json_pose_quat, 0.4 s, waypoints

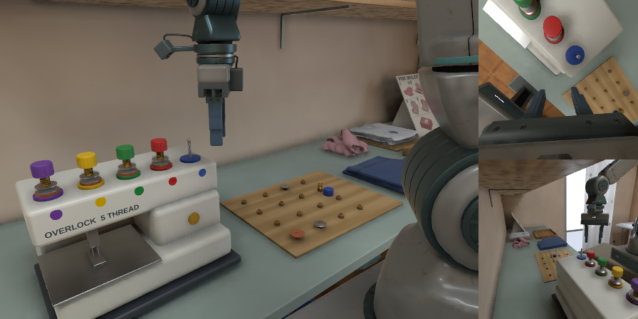R 442 57 268, 0 1 -100, 81 -58 0, 47. Base. Camera -44 329 418, 79 -51 -34, -55 -83 -2
{"arm": {"position": [0.442, 0.057, 0.268], "rotation": [0.004, -0.889, -0.458, -0.002], "gripper": 0.047}, "base": [0.000, 0.000, 0.000]}

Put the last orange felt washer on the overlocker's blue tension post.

{"arm": {"position": [0.415, -0.041, 0.152], "rotation": [0.000, -0.783, -0.622, -0.003]}}
